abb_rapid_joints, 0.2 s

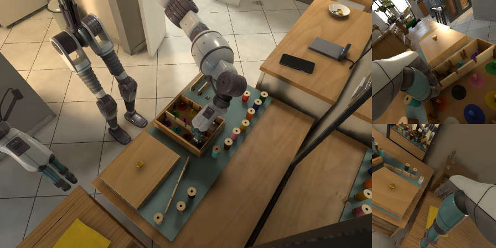R joints -9 129 -20 116 36 -9 91, 560 -531 253, 0 0 -100, 100 0 0, 119, tips 21 -14 152, 30 130 154, 6 130 155. L joints 68 8 -52 52 80 -74 -69, 785 -86 63, 0 -5 -100, 10 99 -5, 0, tips 22 -48 153, 29 -68 154, 6 -66 155. Torso joints 544. Camera 1025 -485 899, -32 41 -85, 79 61 -1
T_ROB_R: MoveAbsJ [-9.1,128.8,-20.0,116.4,35.7,-8.9,90.9], vmax, fine, tool0;
T_ROB_R: g_MoveTo 119.0;
T_ROB_R: Set_thumb [21.3,-13.5,151.9];
T_ROB_R: Set_index [29.9,129.6,153.6];
T_ROB_R: Set_middle [5.7,130.3,154.5];
T_ROB_L: MoveAbsJ [67.7,7.9,-51.6,52.0,80.5,-73.7,-69.1], vmax, fine, tool0;
T_ROB_L: g_MoveTo 0.0;
T_ROB_L: Set_thumb [21.8,-48.0,153.1];
T_ROB_L: Set_index [29.2,-68.0,154.3];
T_ROB_L: Set_middle [6.0,-66.2,154.6];
Set_torso [544.1];

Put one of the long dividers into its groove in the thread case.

T_ROB_R: MoveAbsJ [-8.8,128.9,-20.1,116.5,35.6,-8.9,90.9], vmax, fine, tool0;
T_ROB_R: Set_thumb [21.3,-13.4,152.0];
T_ROB_R: Set_index [30.0,129.5,153.6];
T_ROB_L: MoveAbsJ [67.7,7.6,-51.9,50.9,80.8,-73.2,-69.8], vmax, fine, tool0;
T_ROB_L: Set_thumb [22.6,-71.0,144.1];
T_ROB_L: Set_index [28.9,-54.0,148.4];
T_ROB_L: Set_middle [6.0,-56.2,149.8];
